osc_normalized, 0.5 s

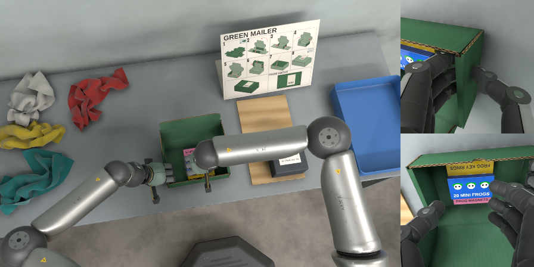R 497 40 140, 14 1 -99, -1 100 1, 56, tips 0 -39 145, 23 35 146, 0 35 146, -23 35 146. L 502 174 55, 13 -37 -92, 5 93 -37, 5, tips 0 12 144, 23 -9 147, 0 -10 146, -23 -9 146. Base. Camera 226 104 1302, 31 -6 -95, -17 -98 0

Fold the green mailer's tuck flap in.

[0.163, -0.017, 0.001, 0.000, 0.000, 0.000, 0.05, 0.000, -0.017, 0.003, 0.000, 0.019, 0.003, 0.000, 0.019, 0.003, 0.000, 0.017, 0.002, 0.165, -0.013, 0.000, 0.000, 0.000, 0.000, 1.00, 0.000, 0.000, 0.000, 0.000, 0.000, 0.000, 0.000, 0.000, 0.000, 0.000, 0.000, 0.000, -0.158, 0.007, 0.004]
